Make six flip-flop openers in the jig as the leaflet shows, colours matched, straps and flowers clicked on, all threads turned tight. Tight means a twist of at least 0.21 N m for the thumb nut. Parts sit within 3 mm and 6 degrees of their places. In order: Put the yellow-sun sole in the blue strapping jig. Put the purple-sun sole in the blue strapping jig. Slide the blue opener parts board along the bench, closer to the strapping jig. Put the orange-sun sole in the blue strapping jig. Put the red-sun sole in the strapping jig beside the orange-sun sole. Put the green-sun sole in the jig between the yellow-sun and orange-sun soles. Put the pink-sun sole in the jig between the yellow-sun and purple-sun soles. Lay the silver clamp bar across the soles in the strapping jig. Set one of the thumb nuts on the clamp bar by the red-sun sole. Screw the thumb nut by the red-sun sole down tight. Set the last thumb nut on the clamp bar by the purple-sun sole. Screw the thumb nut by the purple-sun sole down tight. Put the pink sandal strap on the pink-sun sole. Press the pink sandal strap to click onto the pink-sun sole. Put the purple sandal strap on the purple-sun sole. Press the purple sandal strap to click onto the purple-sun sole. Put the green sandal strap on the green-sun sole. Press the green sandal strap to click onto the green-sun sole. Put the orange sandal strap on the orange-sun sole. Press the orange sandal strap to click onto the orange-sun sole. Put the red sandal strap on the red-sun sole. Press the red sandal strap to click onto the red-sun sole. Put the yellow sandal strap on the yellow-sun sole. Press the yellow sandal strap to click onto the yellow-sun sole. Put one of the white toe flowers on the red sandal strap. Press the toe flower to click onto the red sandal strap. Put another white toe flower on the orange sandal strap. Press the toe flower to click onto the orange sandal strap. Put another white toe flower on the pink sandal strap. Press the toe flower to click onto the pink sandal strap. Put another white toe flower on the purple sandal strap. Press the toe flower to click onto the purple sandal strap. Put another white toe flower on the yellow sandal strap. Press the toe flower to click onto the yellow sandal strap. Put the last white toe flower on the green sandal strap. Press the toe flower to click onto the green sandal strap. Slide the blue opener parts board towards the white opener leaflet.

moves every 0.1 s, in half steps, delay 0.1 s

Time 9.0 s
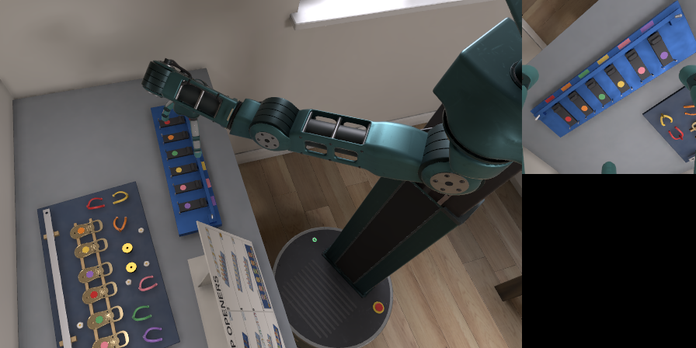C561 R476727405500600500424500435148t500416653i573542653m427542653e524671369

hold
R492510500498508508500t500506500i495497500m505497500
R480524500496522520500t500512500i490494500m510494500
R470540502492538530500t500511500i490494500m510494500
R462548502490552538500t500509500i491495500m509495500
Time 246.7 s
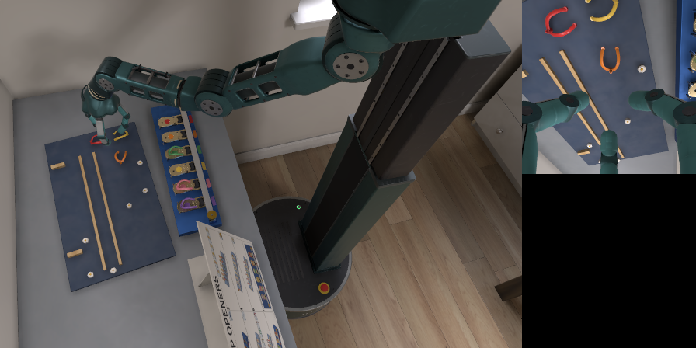C561 R413750413501598481588490454047t500468653i528516653m473516653e492686400

R500540500e500536500
R500550500e498540500
R500550500e498540500
R500544500e500540500
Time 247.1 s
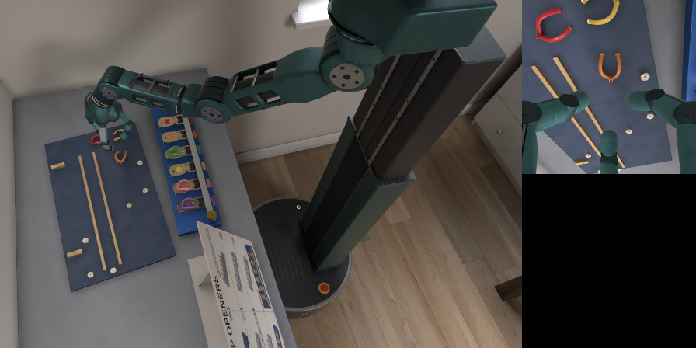C561 R413759413501598481588490454047t500468653i528516653m473516653e492692400

R500540500e500540500
R500538500e500540500
R500538500e500540500
R500536500e500542500
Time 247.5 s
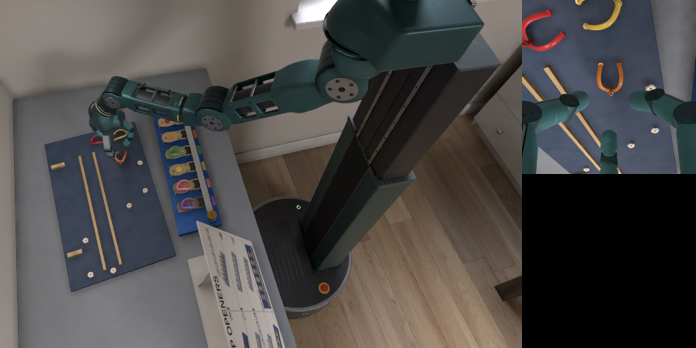C561 R413768413501598481588490454047t500468653i528516653m473516653e492700400

R500528500e502544500
R500514498e500528500
hold
hold
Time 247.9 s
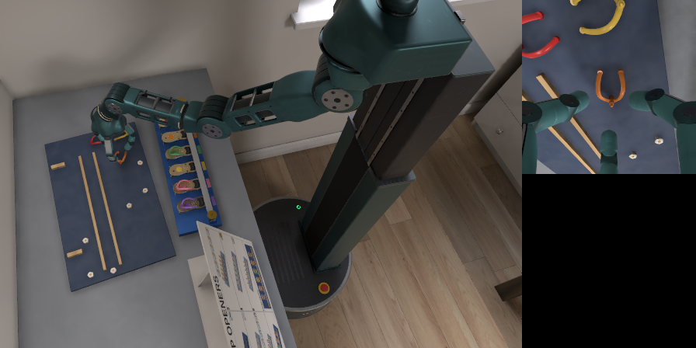C561 R413773413501598481588490454047t500468653i528516653m473516653e492708400

R502502500
hold
R500504500
R502518496
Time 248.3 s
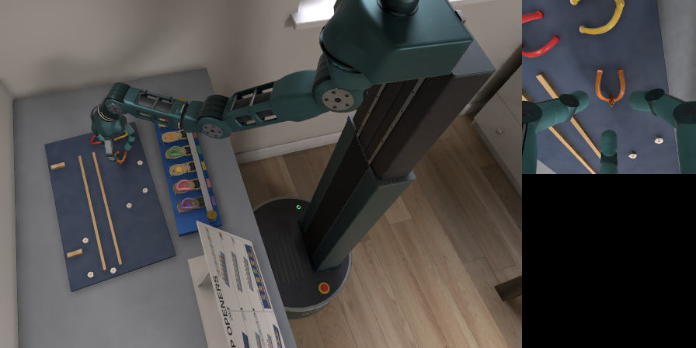C561 R413773413501598481588490454047t500468653i528516653m473516653e492708400

R504534490
R504540490
R502534494
R500520498
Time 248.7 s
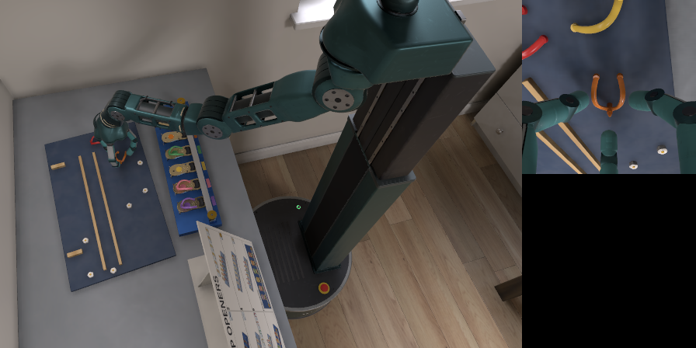C561 R414779411501598481588490454047t500468653i528516653m473516653e492708399

hold
hold
hold
R500500498
R500498498t500504500i497499500m503498500
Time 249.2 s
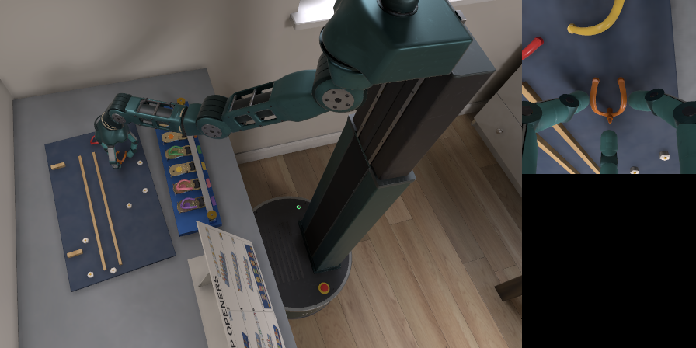C561 R414781411501598481588490454047t500468653i528516653m473516653e491707399

Rt500506500i496497500m505497500
Rt500506500
Rt500501500i499500500m505497500
Rt500504498i495497498m504498498
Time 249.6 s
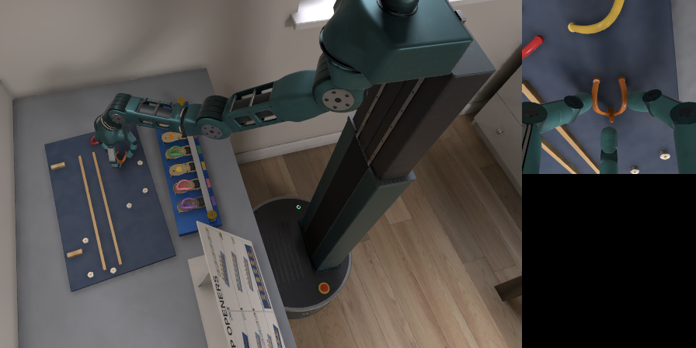C561 R414781411501598481588490454039t500472653i526515653m477513653e492708399

hold
Rt500506498i494496498m503498498
hold
hold
R514480508500506500500
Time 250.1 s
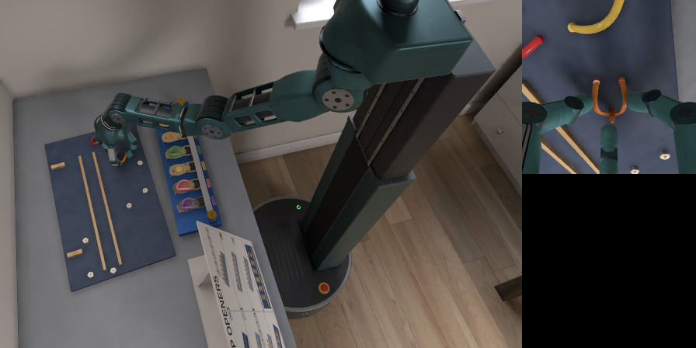C561 R414781411501598481588490454035t500473652i525514653m481511651e492708399

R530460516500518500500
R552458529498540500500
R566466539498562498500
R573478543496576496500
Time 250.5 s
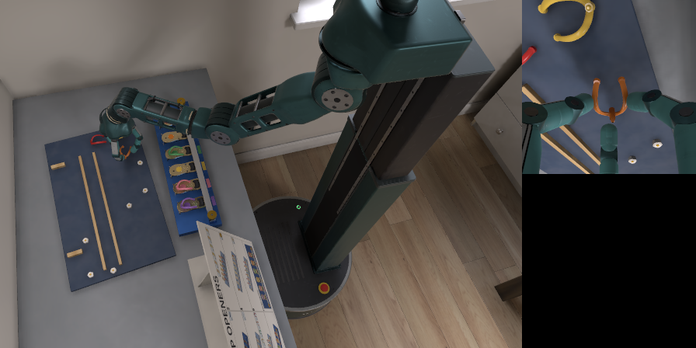C561 R419774414498598481581490442034t500474652i525515653m482510651e499715398

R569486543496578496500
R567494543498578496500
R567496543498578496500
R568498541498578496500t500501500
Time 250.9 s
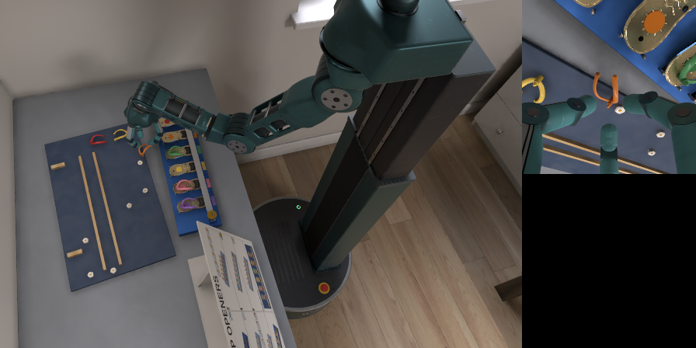C561 R434771423489598482538488409028t500477651i521512651m482510651e509723398

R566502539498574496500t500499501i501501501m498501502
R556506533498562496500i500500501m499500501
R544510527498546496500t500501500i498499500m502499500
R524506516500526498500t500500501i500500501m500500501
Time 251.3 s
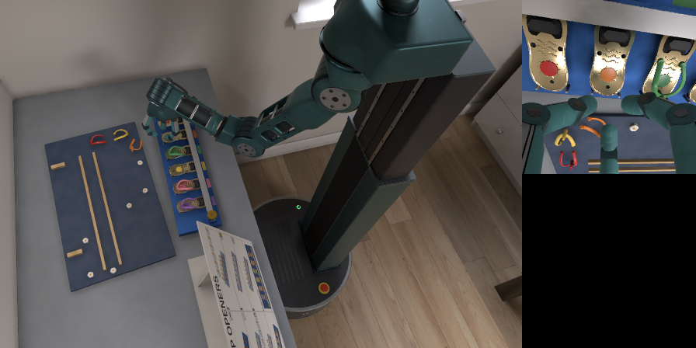C561 R447771431482598488488486402029t500477652i520512652m481511652e515727398

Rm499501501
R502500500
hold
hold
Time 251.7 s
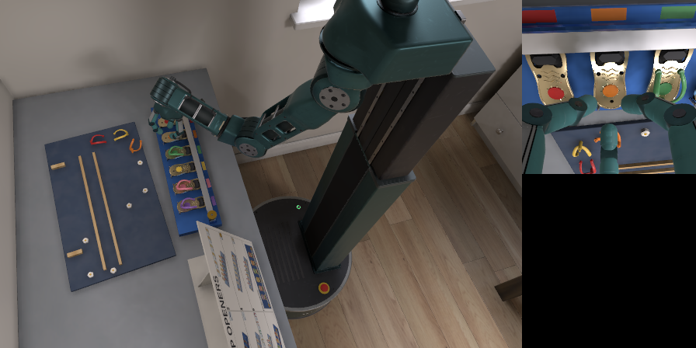C561 R450772433482598490477486404029t500477653i520512653m480511652e517727399

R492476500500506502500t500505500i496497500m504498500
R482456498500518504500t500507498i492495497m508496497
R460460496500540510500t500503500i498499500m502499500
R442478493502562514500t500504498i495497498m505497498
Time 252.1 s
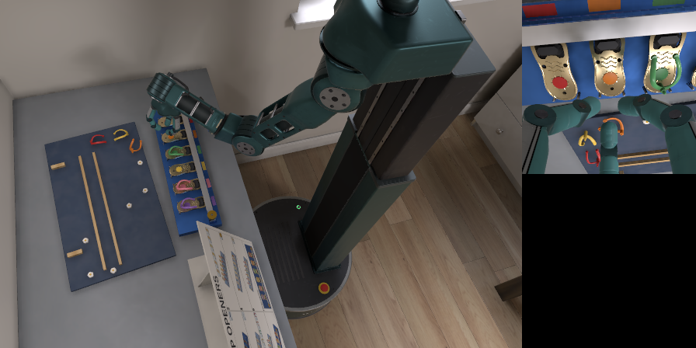C561 R447766433478597492468485406019t500482652i515509651m485509651e515726399

R438494493502572516500t500510495i489493494m511493494
R440502491504574518500t500499500i500500501m499501501
R448508489504574522500t500496502
R454512489504574524500i507504504m493504504
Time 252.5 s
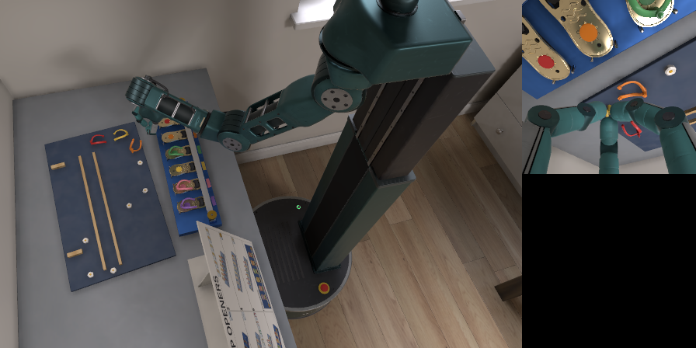C561 R434765431466594509428480433010t500486650i511506650m489506650e505720398

R464514490504574526500
R468514488504572528500
R476512488504572528500
R482508486504572528500
